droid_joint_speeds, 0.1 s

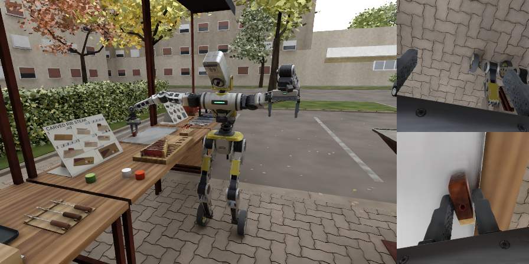R joints 68 105 -107 45 -57 68 -84, 87 -772 38, 0 0 -100, 30 -95 0, 26. L joints 120 58 -97 71 -81 113 -166, 464 419 322, 0 0 -100, 0 -100 0, 110. Torso joints 395. Base. Camera 1593 404 518, -90 -35 -26, -35 94 -1

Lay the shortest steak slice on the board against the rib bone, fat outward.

[0.00, 0.00, 0.00, 0.00, 0.00, 0.00, 0.00, 0.78, 0.00, 0.00, 0.00, 0.00, 0.00, 0.00, 0.00, 0.00, 0.000, 0.000, 0.000, 0.00]
